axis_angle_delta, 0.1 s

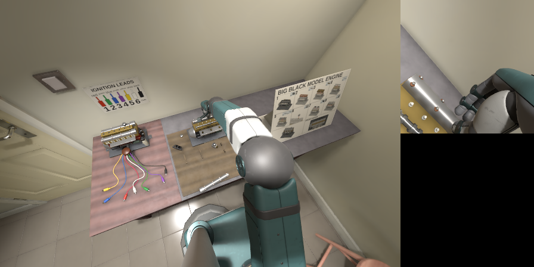R 168 694 1064, 14 1 -99, -2 100 0, 7, tips 15 34 124, 24 57 126, 7 57 125. Base. Head 71 60. Camera -38 236 1709, 17 47 -87, 94 -33 0

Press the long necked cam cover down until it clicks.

gripper: 0.4; thumb: 0.0 0.2 -0.1; index: 0.0 -0.2 -0.1; middle: 0.0 -0.2 -0.1
base: 0.0 0.0 0.0
head: -0.2 0.0
